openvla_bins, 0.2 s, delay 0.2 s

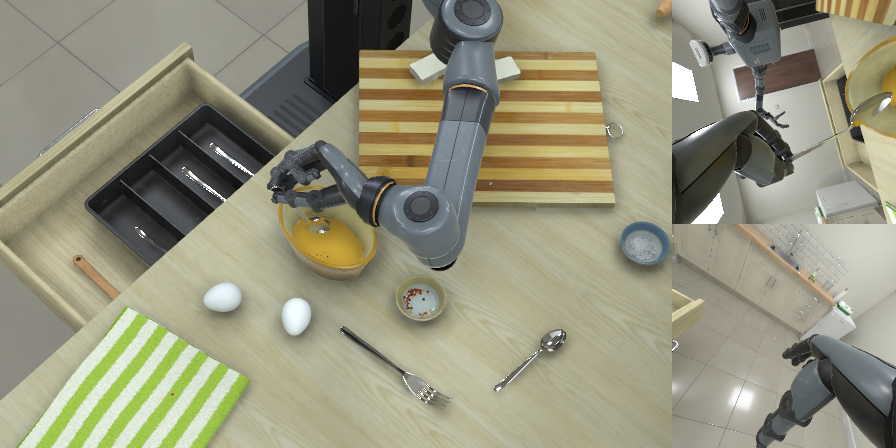R -599 -491 1732, 0 51 86, -81 50 -29, 96, tips 17 -13 122, 29 106 123, 6 107 125, -18 107 121. L -73 -45 1450, -91 26 31, 14 92 -36, 0, tips 16 -39 123, 24 -52 124, 6 -53 124, -14 -43 56. Camera 1576, 0 -50 -86

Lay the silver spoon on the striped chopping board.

128 128 128 128 128 128 255 128 128 128 128 128 128 128 128 128 128 128 128 126 121 130 120 136 132 0 128 128 128 128 128 128 128 128 128 128 128 128
